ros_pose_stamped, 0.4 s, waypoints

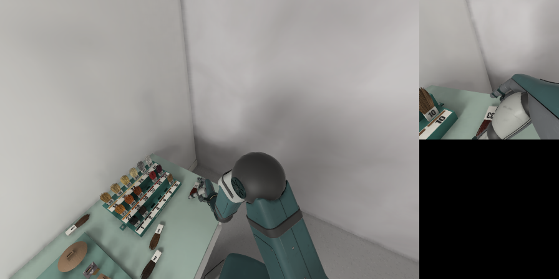R 318 462 38, -13 82 -56, 99 16 0, 69, tips 15 -12 123, 15 101 125, 7 43 74. Base. Head 28 42. Camera 14 213 727, 66 35 -67, 47 -88 0
pose: {position: {x: 0.3181, y: 0.4621, z: 0.0384}, orientation: {x: -0.572, y: -0.673, z: -0.305, w: 0.356}}
gripper: {position: 0.0693}
thumb: {thumb_x: 0.0154, thumb_y: -0.0119, thumb_z: 0.1231}
index: {index_x: 0.0154, index_y: 0.1015, index_z: 0.1251}
middle: {middle_x: 0.0067, middle_y: 0.0435, middle_z: 0.0741}
base: {forward: 0.0000, left: 0.0000, turn_left: 0.000}
head: {pan: 0.490, tilt: 0.732}

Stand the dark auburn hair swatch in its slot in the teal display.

pose: {position: {x: 0.3179, y: 0.4628, z: 0.0390}, orientation: {x: -0.572, y: -0.674, z: -0.302, w: 0.356}}
gripper: {position: 0.0695}
thumb: {thumb_x: 0.0156, thumb_y: -0.0110, thumb_z: 0.1232}
index: {index_x: 0.0154, index_y: 0.1050, index_z: 0.1237}
middle: {middle_x: 0.0067, middle_y: 0.0435, middle_z: 0.0734}
base: {forward: 0.0187, left: 0.0000, turn_left: 0.000}
